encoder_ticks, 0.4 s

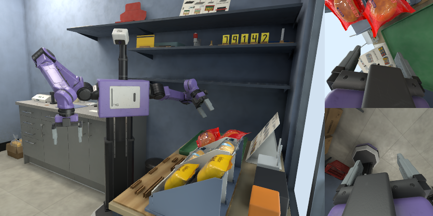R joints 160 44 6 119 -38 -65 46, 433 -328 1031, 0 0 -100, 0 -100 0, 94. L joints 127 114 72 141 -88 -102 -33, 414 449 1130, 61 28 -75, -79 9 -61, 94. Torso joints 810. Base. Camera 1430 -253 1359, -92 36 -17, 36 93 3
3869,2546,2115,3398,1617,1309,2572,94,3489,3341,2867,3650,1051,885,1677,94,810,0,0,2048

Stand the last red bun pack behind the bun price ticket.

3869,2546,2115,3398,1617,1309,2573,94,3504,3422,2823,3642,1038,1017,1636,62,810,0,0,2048
